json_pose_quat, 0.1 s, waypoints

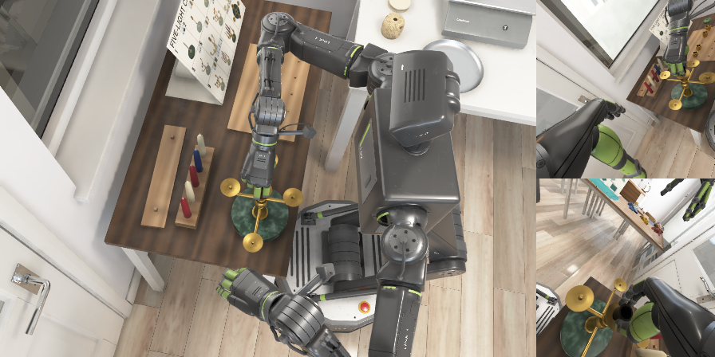R 340 9 229, 1 -1 -100, 17 98 -1, 22, tips 15 29 124, 24 65 125, 6 66 125, -10 40 60, -21 40 55. L 360 324 400, 0 0 -100, -76 64 0, 96, tips 15 12 123, 21 -106 124, 4 -106 125, -13 -107 122, -28 -104 102. Base. Camera 382 533 1448, -4 -41 -91, -100 -1 5
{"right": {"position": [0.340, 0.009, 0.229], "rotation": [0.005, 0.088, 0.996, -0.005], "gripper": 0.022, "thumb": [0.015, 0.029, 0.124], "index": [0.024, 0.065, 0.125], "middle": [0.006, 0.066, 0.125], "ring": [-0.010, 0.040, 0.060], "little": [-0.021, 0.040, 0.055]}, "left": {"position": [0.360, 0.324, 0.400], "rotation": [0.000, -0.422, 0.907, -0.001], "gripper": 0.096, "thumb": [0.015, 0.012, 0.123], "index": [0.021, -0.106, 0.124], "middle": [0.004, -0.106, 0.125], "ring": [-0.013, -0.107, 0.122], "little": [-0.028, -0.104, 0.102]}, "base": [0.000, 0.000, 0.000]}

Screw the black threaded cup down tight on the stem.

{"right": {"position": [0.341, 0.009, 0.229], "rotation": [0.004, 0.176, 0.984, -0.001], "gripper": 0.008, "thumb": [0.018, 0.053, 0.116], "index": [0.022, 0.052, 0.121], "middle": [0.005, 0.052, 0.120], "ring": [-0.010, 0.041, 0.057], "little": [-0.021, 0.040, 0.054]}, "left": {"position": [0.361, 0.324, 0.399], "rotation": [0.004, -0.426, 0.905, 0.002]}}
